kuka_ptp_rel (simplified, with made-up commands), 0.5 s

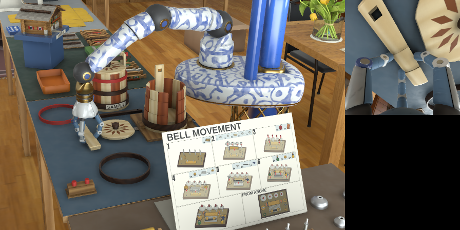R joints -42 71 -17 58 19 52 -118, 565 336 16, 1 0 -100, -80 61 -1, 47, tips 0 -31 146, 30 19 146, -25 12 145. Torso joints 579. Base. Camera 341 1925 899, -5 -89 -44, -100 4 4

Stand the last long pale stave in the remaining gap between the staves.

PTP_REL {A1 9.02, A2 -1.07, A3 18.66, A4 0.21, A5 -22.40, A6 -1.46, A7 11.09}
GRIP(31.9)
SET_index({index_x 0.9, index_y -2.3, index_z 0.3})
SET_middle({middle_x 1.4, middle_y 1.2, middle_z -0.4})
